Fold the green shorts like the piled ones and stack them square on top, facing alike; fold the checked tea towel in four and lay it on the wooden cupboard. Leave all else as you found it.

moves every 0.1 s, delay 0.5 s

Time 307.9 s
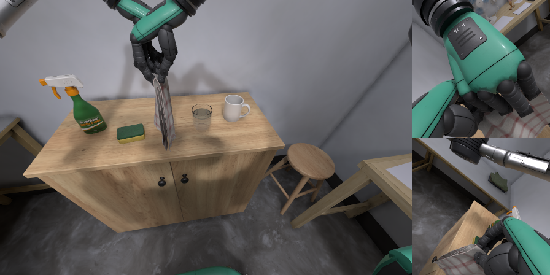C545 R475538332498600500401498487000t515544622i520558626m504558626r488548620l472553610e571501297 L472541355502600500401502486000t513444617i523443626m503442626r487449621l473447610e418525284 E490536

hold
hold
hold
hold
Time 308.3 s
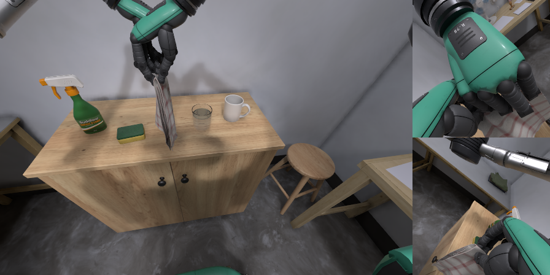C545 R475538332498600500401498487000t515544622i520558626m504558626r488548620l472553610e571501297 L472541355502600500401502486000t513444617i523443626m503442626r487449621l473447610e418525284 E490536

hold
hold
hold
hold
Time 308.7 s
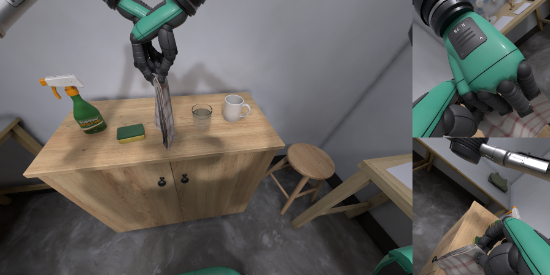C545 R475538332498600500401498487000t515544622i520558626m504558626r488548620l472553610e571501297 L472541355502600500401502486000t513444617i523443626m503442626r487449621l473447610e418525284 E490536

hold
hold
hold
hold
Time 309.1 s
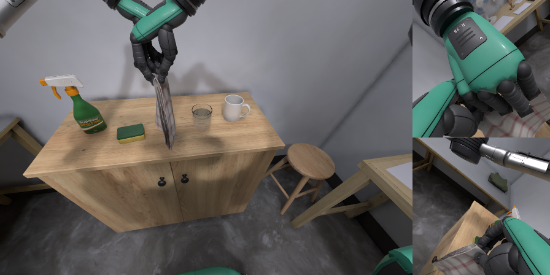C545 R475538332498600500401498487000t515544622i520558626m504558626r488548620l472553610e571501297 L472541355502600500401502486000t513444617i523443626m503442626r487449621l473447610e418525284 E490536

B501500500
B506500500
B513500499
B520501499
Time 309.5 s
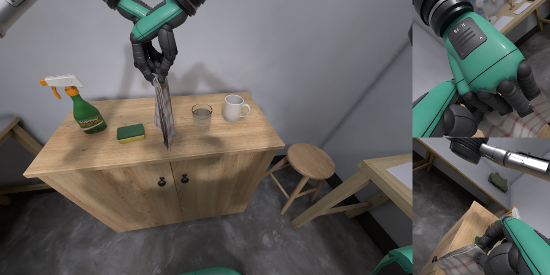C545 R475538332498600500401498487000t515544622i520558626m504558626r488548620l472553610e571501297 L472541355502600500401502486000t513444617i523443626m503442626r487449621l473447610e418525284 E490536

B526502499
B531502500
B533502500
B533502499
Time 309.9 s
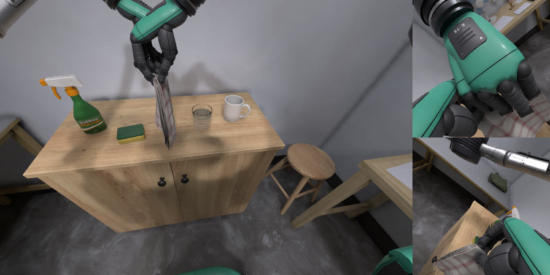C545 R475538332498600501401498487000t515544622i520558626m504558626r488548620l472553610e571501298 L472540355502600501401502486000t513444617i523443626m503442626r487449621l473447610e418525285 E490536

B531502499
B528502499
B522502500
B515501500
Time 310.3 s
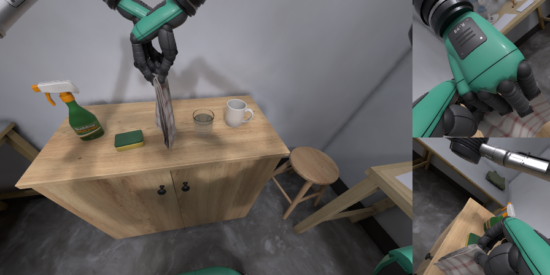C545 R475538332498600500401498487000t515544622i520558626m504558626r488548620l472553610e571501299 L472541355502600500401502486000t513444617i523443626m503442626r487449621l473447610e417525285 E490536

hold
B503500500
hold
B502500500
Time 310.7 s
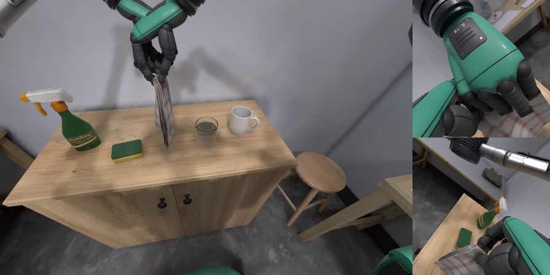C545 R475539332498600500401498487000t515544622i520558626m504558626r488548620l472553610e571501298 L472541355502600500401502486000t513444617i523443626m503442626r487449621l473447610e417525284 E490536

B503501500
B505501500
B506500499
B506500499
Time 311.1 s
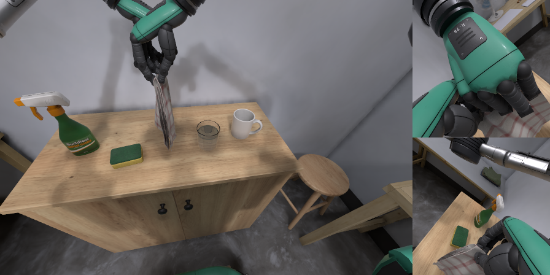C545 R475538332498600500401498487000t515544622i520558626m504558626r488548620l472553610e571501298 L472541355502600501401502486000t513444617i523443626m503442626r487449621l473447610e418525284 E490536

B507501500
B508501500
B509500500
B510500500
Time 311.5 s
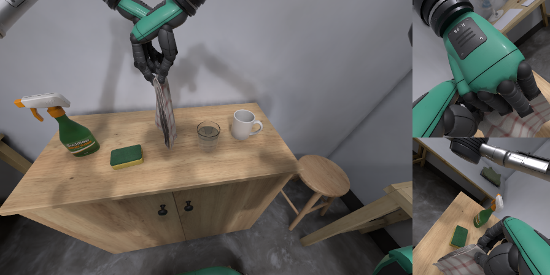C545 R475539332498600500401499487000t515544622i520558626m504558626r488548620l472553610e572501297 L472541355502600500401502486000t513444617i523443626m503442626r487449621l473447610e418525284 E490536

B510501500
B511501500
B511501500
B511501500
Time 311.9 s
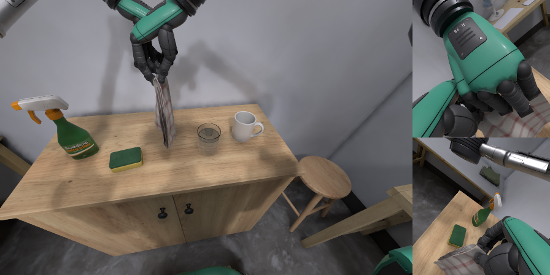C545 R475538332498600500401498487000t515544622i520558626m504558626r488548620l472553610e571501298 L472541355502600501401502486000t513444617i523443626m503442626r487449621l473447610e418525284 E490536

B511501499
B512500499
B512500500
B511501500
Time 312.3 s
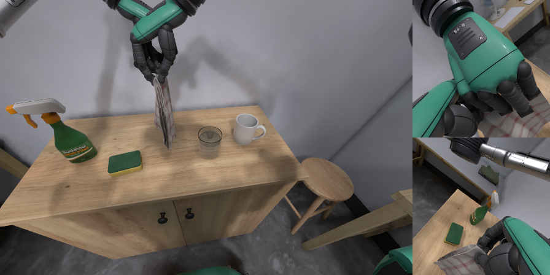C545 R475538332498600500401498487000t515544622i520558626m504558626r488548620l472553610e571501298 L472541355502600500401502486000t513444617i523443626m503442626r487449621l473447610e418525284 E490536

B510501500
B510501500
B510501500
B509501499
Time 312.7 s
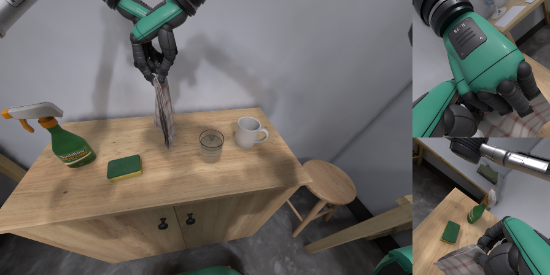C545 R475538332498600500401498487000t515544622i520558626m504558626r488548620l472553610e571501298 L472541355502600500401502486000t513444617i523443626m503442626r487449621l473447610e418525284 E490536

B509500500
B508500500
B507500500
B505501500
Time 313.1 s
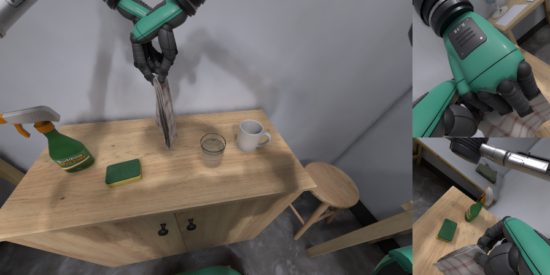C545 R475538332498600500401498487000t515544622i520558626m504558626r488548620l472553610e571501298 L472541355502600500401502486000t513444617i523443626m503442626r487449621l473447610e418525284 E490536

B505501500
B504500500
B503500500
hold
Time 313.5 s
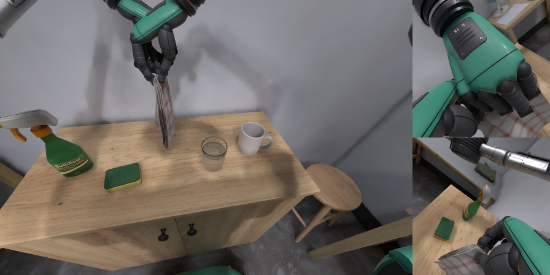C545 R475539332498600500401498487000t515544622i520558626m504558626r488548620l472553610e571501297 L472541355502600500401502486000t513444617i523443626m503442626r487449621l473447610e418525283 E490536

hold
B501500500
hold
B502500500
